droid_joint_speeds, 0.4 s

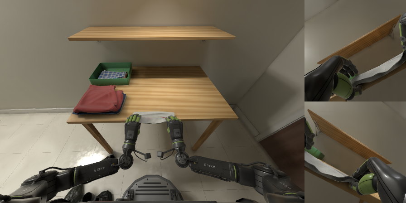R joints 23 40 -79 111 -75 -69 112, 452 -95 12, 87 16 -46, 47 -1 88, 0, tips 16 36 125, 22 51 126, 5 50 127, -12 48 122, -28 49 109. L joints 19 36 -75 108 -81 -67 112, 449 78 11, 90 -17 -41, -42 0 -91, 33, tips 15 -23 125, 21 -71 125, 4 -71 125, -12 -71 121, -28 -73 109. Torso joints 324. Base. Head 0 46. Camera 101 0 534, 70 0 -72, 0 -100 0

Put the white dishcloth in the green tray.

[0.00, 0.00, 0.00, 0.00, 0.00, 0.00, 0.00, 0.99, 0.000, 0.000, 0.000, 0.000, 0.000, 0.000, 0.000, 0.000, 0.000, 0.000, 0.000, 0.000, 0.000, 0.000, 0.000, 0.00, 0.01, 0.01, 0.03, 0.04, 0.01, -0.04, 0.68, 0.000, -0.008, 0.000, 0.000, 0.005, 0.000, -0.001, 0.005, 0.000, 0.000, 0.005, 0.001, -0.001, 0.006, 0.001, 0.000, 0.000, 0.000, 0.000, 0.00, 0.00]
